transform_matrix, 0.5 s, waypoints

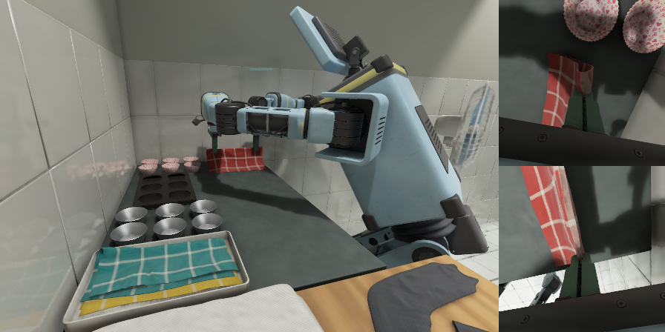R 544 18 92, 1 0 -100, 82 -57 1, 2. L 656 181 91, 0 0 -100, 82 -58 0, 2. Base. Camera -128 909 357, 59 -75 -30, -78 -63 3
right matrix: 0.573 0.819 0.009 0.544 0.820 -0.573 0.000 0.018 0.006 0.008 -1.000 0.092; gripper: 0.002
left matrix: 0.578 0.816 0.005 0.656 0.816 -0.578 0.001 0.181 0.004 0.003 -1.000 0.091; gripper: 0.002
base: 0.000 0.000 0.000

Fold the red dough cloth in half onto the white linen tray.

right matrix: 0.703 0.711 -0.011 0.516 0.710 -0.702 0.052 0.040 0.029 -0.044 -0.999 0.134; gripper: 0.000
left matrix: 0.706 0.708 0.018 0.655 0.709 -0.706 -0.001 0.181 0.012 0.013 -1.000 0.133; gripper: 0.000
